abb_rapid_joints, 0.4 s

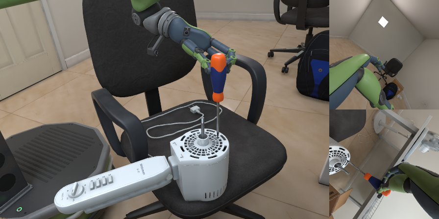R joints 95 59 22 119 19 -96 -111, 56 -777 777, -79 -60 -15, 62 -75 -25, 20, tips 27 49 145, 24 87 145, 6 82 147. L joints -21 51 0 139 -4 -83 56, 533 -87 1014, 38 -88 -27, -92 -36 -12, 118, tips 15 27 141, 23 -110 144, 6 -110 144. Torso joints 525. Camera -432 -980 987, 72 47 -52, 50 -86 -10
T_ROB_R: MoveAbsJ [95.3,58.8,22.1,118.6,18.9,-96.2,-110.5], vmax, fine, tool0;
T_ROB_R: g_MoveTo 20.5;
T_ROB_R: Set_thumb [27.3,49.0,145.4];
T_ROB_R: Set_index [23.7,86.7,145.4];
T_ROB_R: Set_middle [5.7,82.1,146.6];
T_ROB_L: MoveAbsJ [-20.6,51.4,0.4,139.0,-4.3,-82.7,55.7], vmax, fine, tool0;
T_ROB_L: g_MoveTo 118.1;
T_ROB_L: Set_thumb [15.1,27.5,140.9];
T_ROB_L: Set_index [23.2,-110.2,143.8];
T_ROB_L: Set_middle [6.1,-110.3,143.7];
Set_torso [524.7];

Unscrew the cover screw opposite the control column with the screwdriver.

T_ROB_R: MoveAbsJ [93.9,61.2,26.7,113.1,30.6,-97.9,-111.6], vmax, fine, tool0;
T_ROB_R: g_MoveTo 5.6;
T_ROB_R: Set_thumb [27.7,88.6,130.5];
T_ROB_R: Set_index [23.1,63.5,141.8];
T_ROB_R: Set_middle [6.0,66.1,142.1];
T_ROB_L: MoveAbsJ [-20.6,51.4,0.4,139.0,-4.3,-82.8,55.7], vmax, fine, tool0;
